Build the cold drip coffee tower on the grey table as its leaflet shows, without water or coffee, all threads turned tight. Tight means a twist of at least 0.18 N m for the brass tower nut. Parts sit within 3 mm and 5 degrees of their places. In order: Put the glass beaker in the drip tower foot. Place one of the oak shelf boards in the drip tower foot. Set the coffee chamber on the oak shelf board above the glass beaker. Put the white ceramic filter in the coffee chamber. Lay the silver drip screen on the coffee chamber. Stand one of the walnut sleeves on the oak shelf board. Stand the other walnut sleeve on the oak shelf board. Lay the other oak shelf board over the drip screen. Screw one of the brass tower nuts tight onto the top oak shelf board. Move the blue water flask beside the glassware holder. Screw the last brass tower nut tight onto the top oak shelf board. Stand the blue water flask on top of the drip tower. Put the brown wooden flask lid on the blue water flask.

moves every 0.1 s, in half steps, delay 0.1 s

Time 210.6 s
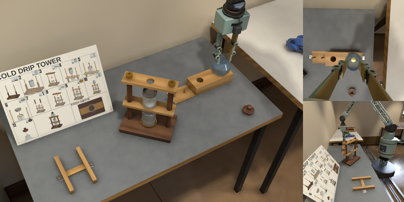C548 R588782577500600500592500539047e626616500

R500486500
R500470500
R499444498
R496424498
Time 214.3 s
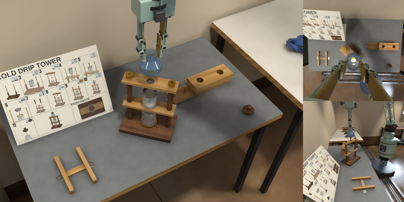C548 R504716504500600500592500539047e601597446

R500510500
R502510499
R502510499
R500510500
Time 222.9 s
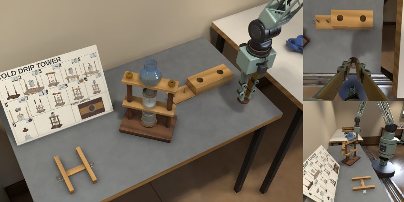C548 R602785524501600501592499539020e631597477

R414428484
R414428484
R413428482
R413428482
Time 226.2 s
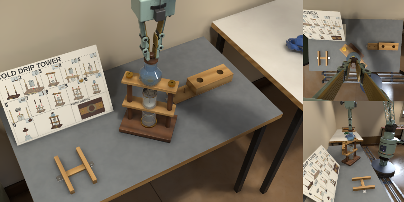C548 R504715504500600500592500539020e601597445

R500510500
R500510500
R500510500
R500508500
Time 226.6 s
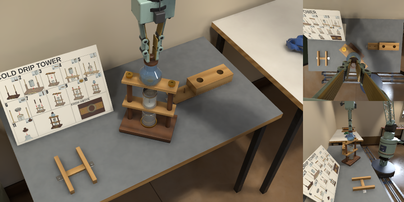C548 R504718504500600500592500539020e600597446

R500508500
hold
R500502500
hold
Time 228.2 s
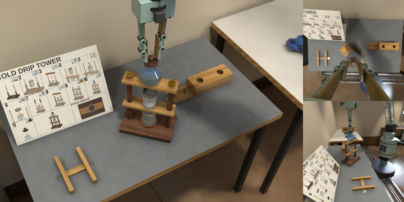C548 R505716504500600500592500539035e601596445

R527444483
R535456477
R535466477
R526478486
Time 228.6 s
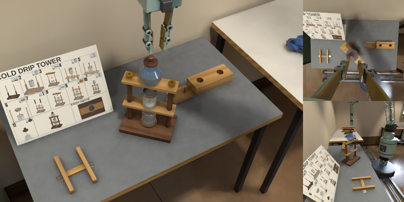C548 R510704501499600500592500539036e608592441

R517486489
R508494495
hold
hold
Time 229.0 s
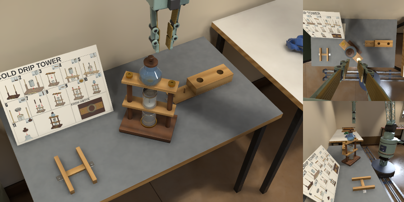C548 R514701498499600500592500539036e613589438

R500500500
hold
hold
hold
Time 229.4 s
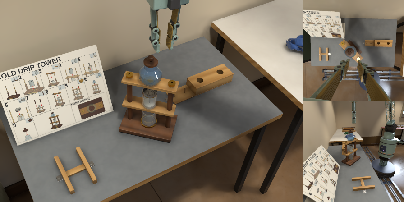C548 R514701498500600500592500539036e612589439

hold
hold
hold
hold
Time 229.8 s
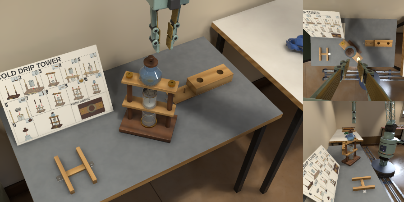C548 R514701498500600500592500539036e612589439

hold
hold
hold
hold
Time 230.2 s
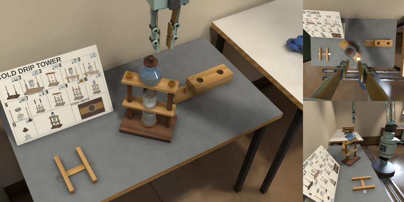C548 R514701498500600500592500539036e612589439

done
